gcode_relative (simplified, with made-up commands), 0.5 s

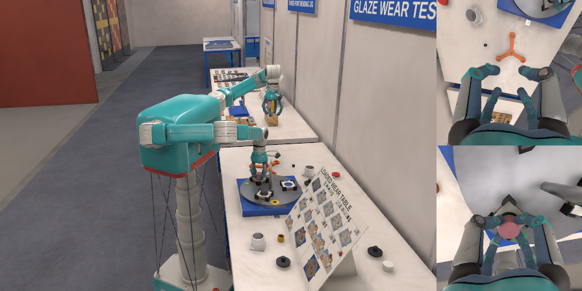R 372 95 92, 0 0 -100, -47 -88 0, 28, tips 0 -20 122, 20 0 122, 0 21 122, -21 0 122. L 346 330 334, 0 1 -100, 2 -100 -1, 46, tips 0 30 124, 29 0 123, 0 -29 123, -30 0 123. Base. Camera 978 -1339 897, -46 80 -38, 87 49 -4

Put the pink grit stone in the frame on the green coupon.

T1 G91 G1 X0.2 Y0.6 Z-9.0 A0.0 B0.0 C0.0 S12.6
T2 G91 G1 X0.0 Y0.0 Z0.0 A0.0 B0.0 C0.0 S45.8
